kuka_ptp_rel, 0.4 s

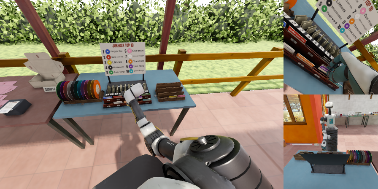R joints 26 3 89 -18 -76 19, 570 -317 97, 2 -15 -99, 92 -38 8, 0, tips 15 40 124, 24 53 125, 7 53 125, -11 43 56, -22 41 51. Torso joints 355. Base. Head -32 43. Camera 78 -45 680, 60 -38 -70, -52 -85 2

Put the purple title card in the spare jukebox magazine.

PTP_REL {A1 -0.70, A2 -0.29, A3 -1.86, A4 -0.57, A5 2.41, A6 0.89}
